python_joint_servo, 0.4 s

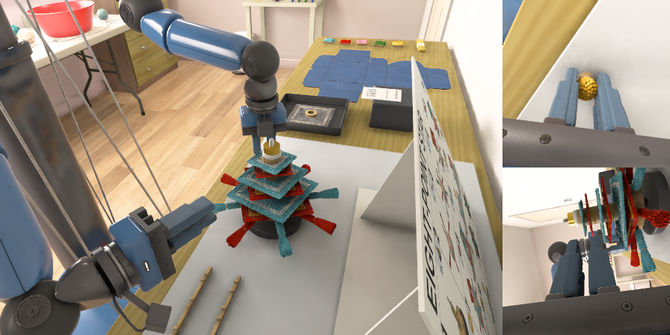R joints 32 6 55 88 -93 151, 471 -196 138, 47 88 0, 0 0 -100, 12. L joints -15 9 75 0 -83 -50, 469 111 31, 0 0 -100, 91 41 0, 21. Torso joints 816. Base. Camera 664 -502 473, -28 75 -59, 95 31 -6
right.servo_j([0.555, 0.109, 0.958, 1.542, -1.629, 2.636])
right.gripper.move(0.012)
left.servo_j([-0.265, 0.150, 1.308, -0.002, -1.455, -0.879])
left.gripper.move(0.021)
torso.move(0.816)
base.move(0.000, 0.000, 0.000)

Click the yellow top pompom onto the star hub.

left.servo_j([-0.271, 0.134, 1.498, -0.002, -1.629, -0.873])
left.gripper.move(0.001)
